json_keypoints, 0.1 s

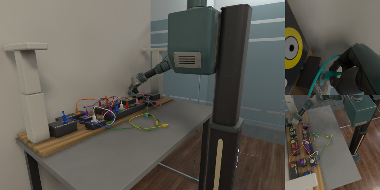R 707 -396 73, 4 -74 -68, 99 -4 11, 0, tips 7 45 121, 15 68 128, 6 45 63, -10 43 56, -22 42 51. Base. Camera -239 706 402, 61 -76 -23, -78 -62 -1
{"arm": {"points": [701.6, -307.8, 153.8, 696.8, -395.7, 71.6, 716.7, -396.5, 73.8], "thumb": [6.9, 45.0, 121.3], "index": [15.1, 67.5, 128.0], "middle": [6.1, 44.6, 63.4], "ring": [-9.7, 42.7, 56.2], "little": [-21.6, 41.5, 51.1]}, "base": [0.0, 0.0, 0.000]}

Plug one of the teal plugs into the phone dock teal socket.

{"arm": {"points": [698.7, -312.8, 144.9, 691.8, -400.5, 62.6, 711.7, -401.5, 64.5], "thumb": [19.1, 73.5, 105.5], "index": [24.2, 18.1, 103.4], "middle": [6.0, 44.6, 63.6], "ring": [-9.9, 43.0, 56.7], "little": [-21.2, 41.6, 51.8]}, "base": [-0.1, 0.0, 0.000]}
